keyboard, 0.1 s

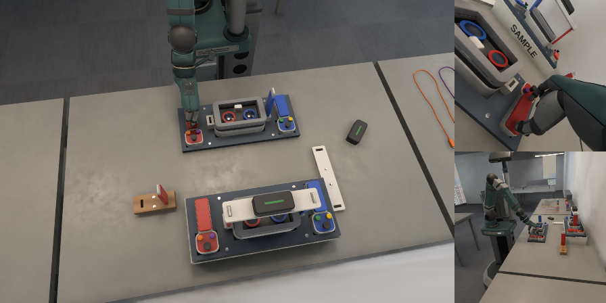R -95 767 450, -13 99 -3, 18 -1 -98, 34, tips 15 13 124, 15 81 125, 6 44 75. Base. Camera 826, 3 92 39, 100 -3 0

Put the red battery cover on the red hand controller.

> r2 z2
